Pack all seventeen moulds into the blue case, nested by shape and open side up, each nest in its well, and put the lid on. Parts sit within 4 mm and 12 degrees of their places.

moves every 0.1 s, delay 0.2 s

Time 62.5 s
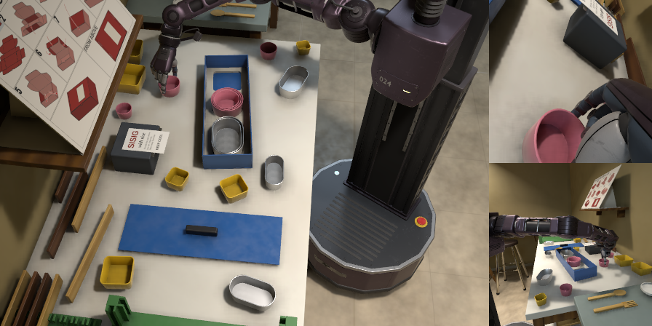C552 R444790551500600500462500407042t513502604i512577605m506536562r492534556l482533550e513726583

R503494499500501500500t501519500i501482500r500500497l501500498
R505489498t501520499i502480499m500500497l501500498
R512482494500502500500m500500497r500500498l501500498
R520475490500504500500t500519499r500500498l500500498
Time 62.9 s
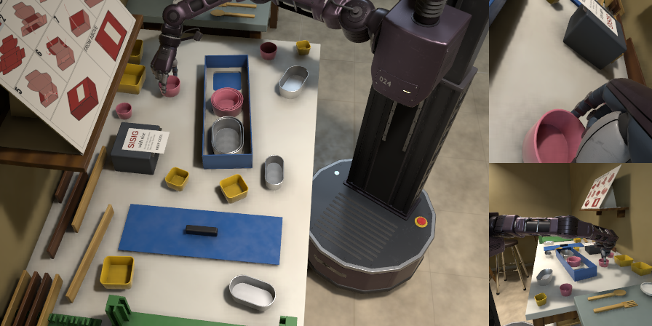C552 R444788551500600500461500408041t513503605i513576606m506536559r492534553l483533548e514724585

R528469487500507500500m500500497r500500498l500500498
R534468485499508500500
R538472483499509500500t501520499m500500497r500500498l500500498
R539479481500509499500
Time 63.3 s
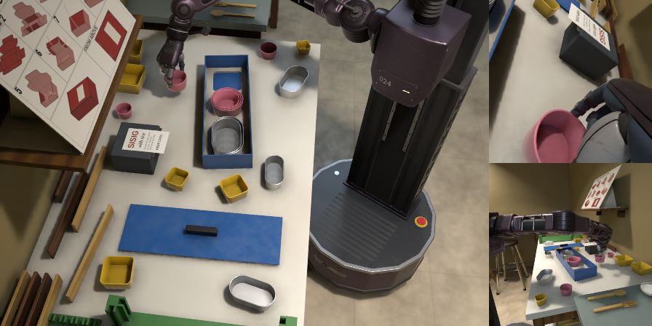C552 R453777546499600500455500411041t512502605i514575606m506536556r492534551l482533546e522715595

R542489479500510499500
R545496478499511499500t502520499i500481499m500501499r500501498l500501499
R544500479499510499500e514471501
R539502481499509499500e508478497
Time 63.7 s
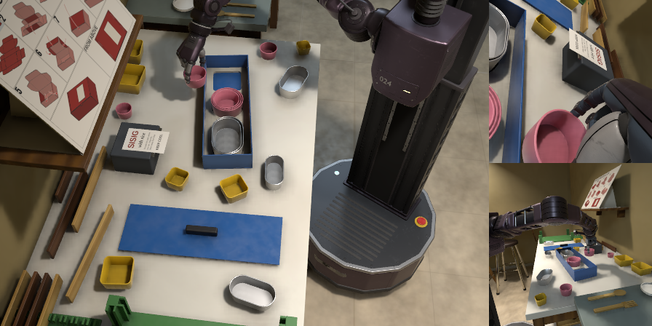C552 R470770539499600501443500418041t512503605i514575606m506536553r492534549l482533544e531702599

R531504485499507499500
R524506488499506499500m500501500r499501499l500501500
R516505492
R509503494500502500500
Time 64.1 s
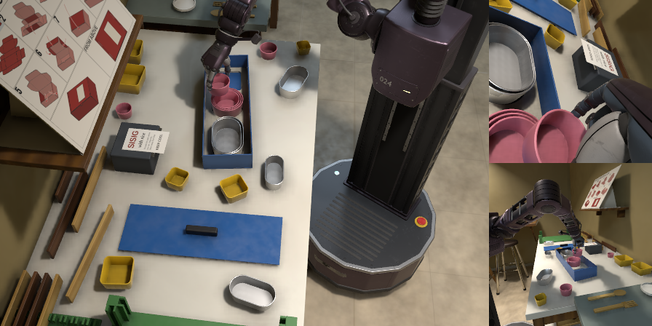C552 R485771532500600500433500425041t513503605i513575606m506537553r492535548l482534543e534696598

R504501496
hold
R501500499
hold
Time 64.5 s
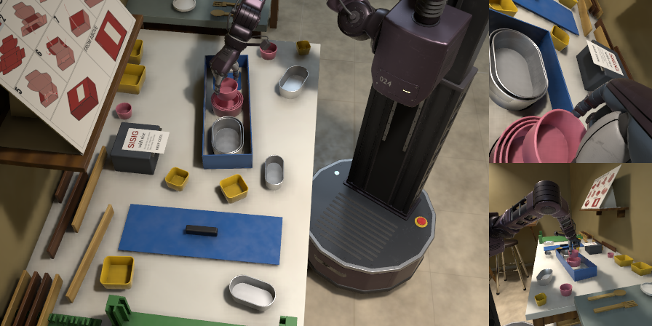C552 R488772530500600500431500427042t513503605i513575606m506538553r491535547l482535543e534697599

R501501500
R501505500
R502511500501500500500
R502517499
R502519499501501501500
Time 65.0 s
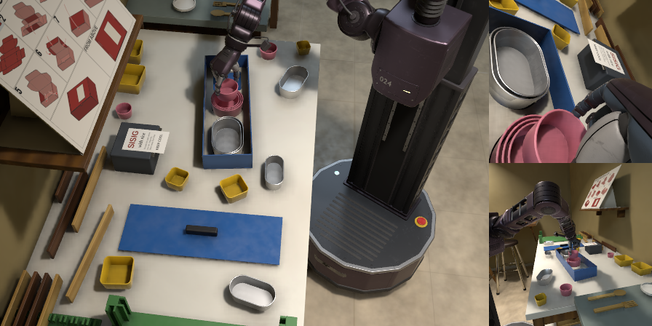C552 R489775531500600500431500427042t513503605i512575606m506538553r491535547l482535543e533698599

R502517499t500519499r500501500
R503513499
R503509500
R502506500
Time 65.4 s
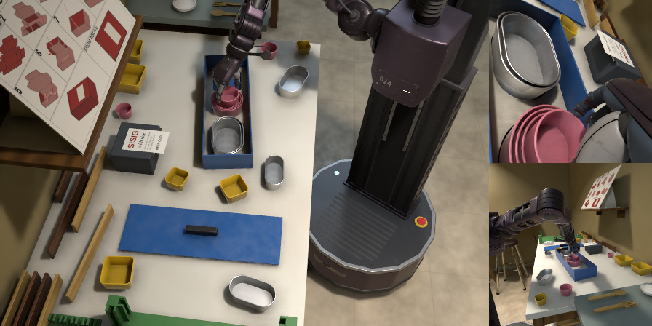C552 R489782531499600501431500428042t513503605i512575606m506538553r491536547l482535543e531704599

R501503499
hold
R499500499
R498500499
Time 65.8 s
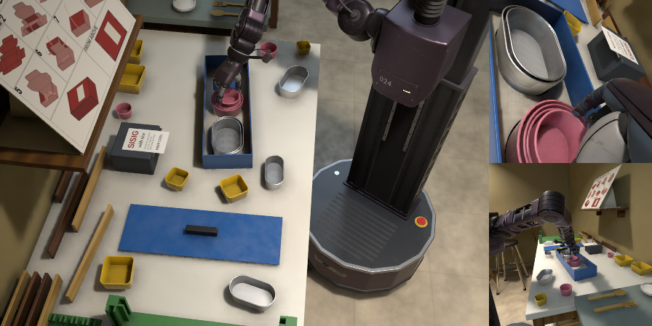C552 R490784531499600501431500428042t513502605i512575606m506538553r491536547l482535543e530705599

hold
hold
hold
R500499499
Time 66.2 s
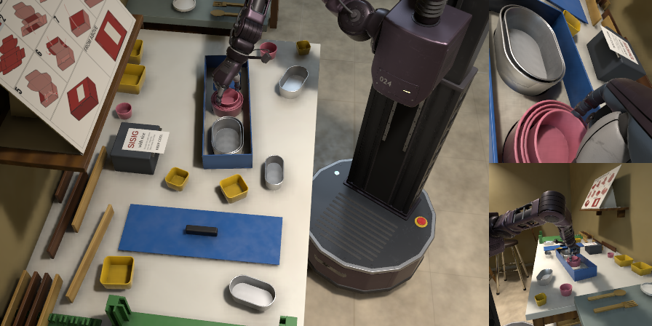C552 R489784531499600501431500428042t513502605i512575606m506538553r491536547l482535543e530705599

Rt500515500i501486500
Rt500505500i500495500
Rt500499500i500501500
R501498499t500497500i500503500
R501497499t500495500i500504500
Rt500490499i500510499m500499504r500498502l500500501
Rt500492499m500498506r500498503l500498505
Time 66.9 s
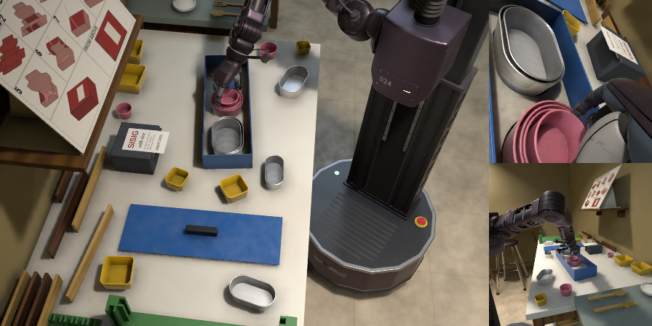C552 R489783531499600501431500428046t513500605i512579606m506538553r491536547l482535543e530704599

Rm500499506r500499505
Rm500500505l500500502
Rm500500504r500500502l501500501
Rr500500502l501499502
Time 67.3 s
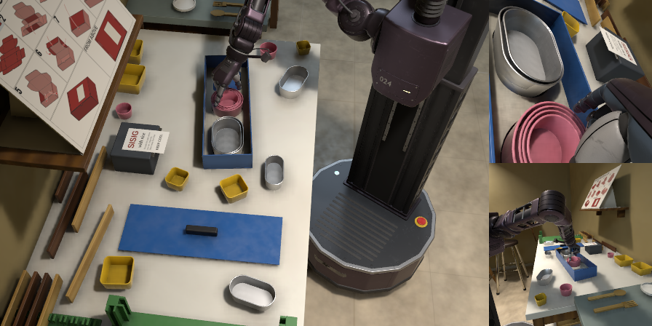C552 R489783531499600501431500428058t513491604i512587604m506536559r491534551l481533547e530704599

R500500499l501499502
R500501499r500500502
Rl500500501
Rr500500501
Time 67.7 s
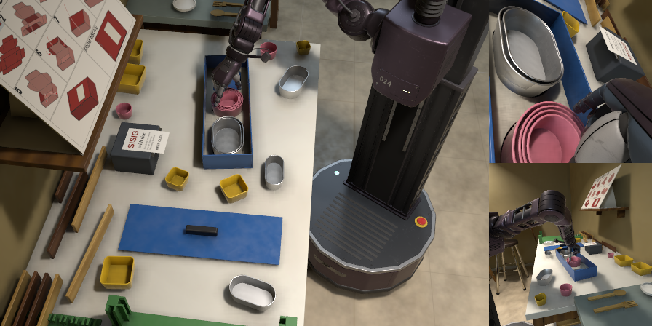C552 R489783531499600501431500428058t513491604i512587604m506536562r492534554l482532549e530704599

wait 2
R499494500
R496488501500501500500
R488485503500504500500
R478484506499508500500
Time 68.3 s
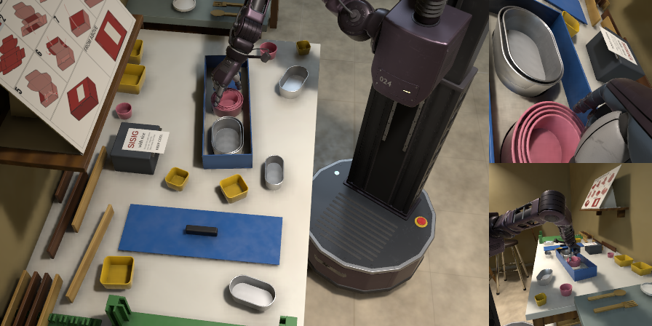C552 R488782531499600501430500428058t513491604i512587605m506536562r492534555l482532550e531703599

R466489511498513500500
R456495514498516500500
R450499516498518500500
R448500517498519501500
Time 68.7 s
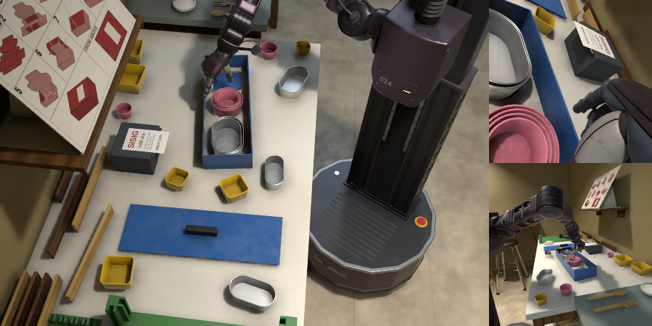C552 R477776535499600499421499439058t513491604i512587605m506536562r492534555l482532550e529702597

R448501517498520502500
R448501517499520502500
R448503517499519501500
R447504517499519502500
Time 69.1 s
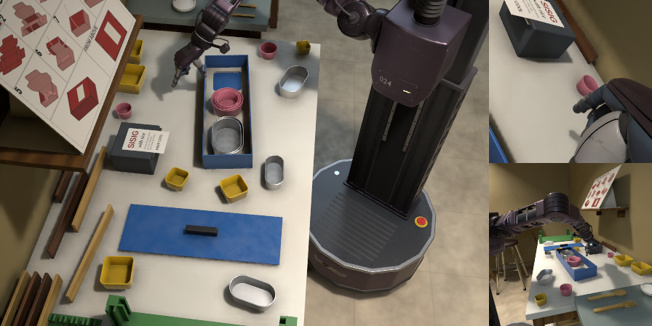C552 R455777542498600496407497463058t513491604i512587605m506536562r492534555l482532550e523708593

R448504516499519503500
R449504516499519503500
R453504515499518502500
R457504514499516502500
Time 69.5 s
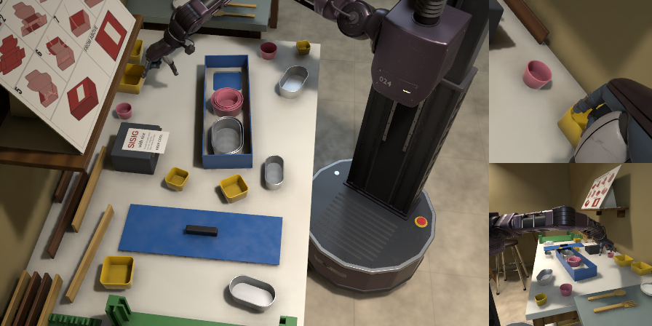C552 R433778549495600495401495489058t513491604i512587605m506536562r492534555l482532550e514721585

R465503511499513502500
R473502508500511502500
R483501505501507502500
R490501502501504501500
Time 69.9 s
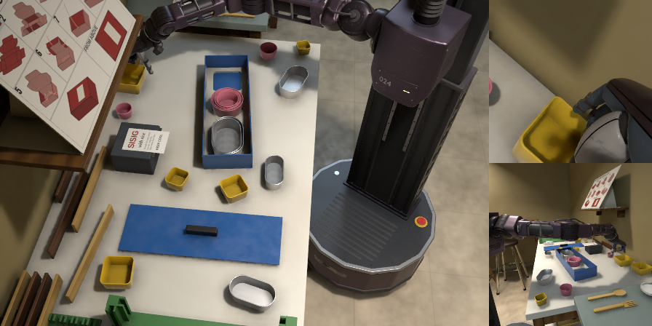C552 R415780555493600493401494511058t513491604i512587605m506536562r492534555l482532550e507733572

R496500501501502501500
hold
hold
hold
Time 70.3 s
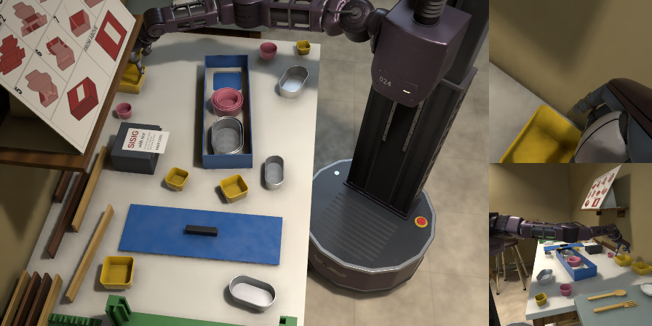C552 R411781556492599494402493517058t513491604i512587605m506536562r492534555l482532550e505735567

hold
hold
R502498499
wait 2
R502499500
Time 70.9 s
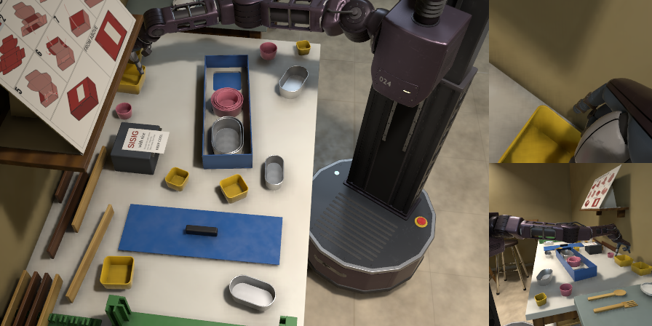C552 R411780556491599495402492516058t513491604i512587605m506536562r492534555l482532550e505735567

hold
hold
Rt500499500i500502499m500500501
Rt500494498i501508497m499503510r500499505l500500501
Rt500486493i503516492m498523530r499507525l500500513
